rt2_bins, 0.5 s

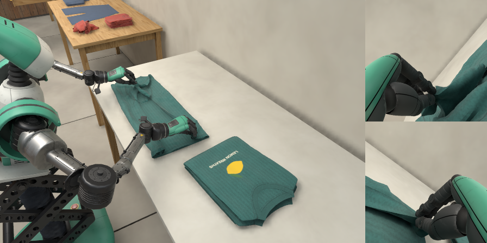R 645 -231 44, 64 -1 -77, 77 0 64, 0, tips 16 38 125, 23 50 126, 7 48 126, -13 47 121, -27 49 109. L 565 249 75, 74 0 -68, -64 33 -69, 0, tips 15 -42 125, 22 -54 127, 2 -48 124, -12 -47 121, -28 -49 109. Base. Camera 202 -1044 793, 36 72 -60, 88 -47 -4

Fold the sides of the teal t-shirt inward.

0 126 127 123 128 135 128 255 128 128 128 128 128 128 128 128 128 128 128 128 128 128 128 125 129 119 128 142 128 255 128 128 128 128 128 128 128 128 128 128 128 128 128 128 128 128 128 128
